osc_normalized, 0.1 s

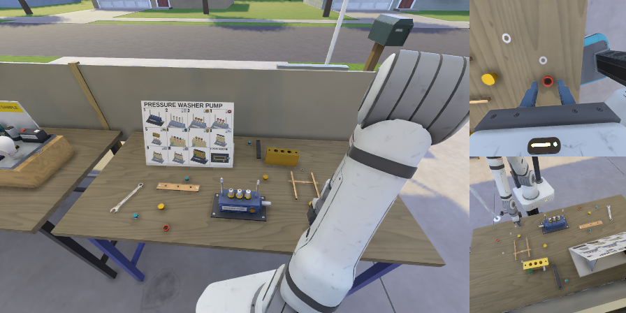R 281 -217 30, 0 0 -100, -97 26 0, 40. Base. Camera 6 135 703, 73 -13 -67, -18 -98 0

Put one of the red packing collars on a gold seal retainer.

[-0.003, 0.000, -0.020, 0.000, 0.000, 0.000, 0.27, 0.000, 0.000, 0.000]
